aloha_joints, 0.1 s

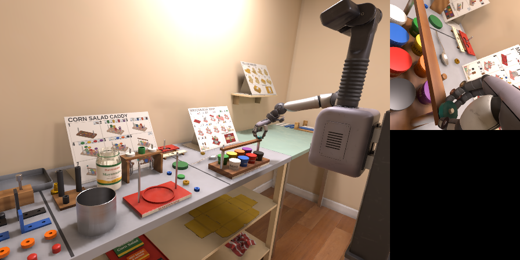R joints 141 67 25 97 -55 -38 -31, 511 -292 1001, -1 0 -100, 81 59 0, 20, tips 11 23 104, 21 55 105, 4 57 105, -8 34 50. Torso joints 812. Base. Camera -135 873 1317, 70 -68 -23, -68 -73 6
[2.463, 1.174, 0.428, 1.696, -0.956, -0.671, -0.538, 0.25, 0.011, 0.023, 0.104, 0.021, 0.055, 0.105, 0.004, 0.057, 0.105, -0.008, 0.034, 0.050, 0.812, 0.000, 0.000, 0.000]

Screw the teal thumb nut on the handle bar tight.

[2.627, 1.058, 0.190, 1.811, -1.162, -0.479, -0.046, 0.06, 0.016, 0.053, 0.091, 0.018, 0.040, 0.100, 0.004, 0.042, 0.099, -0.008, 0.034, 0.049, 0.812, 0.000, 0.000, 0.000]
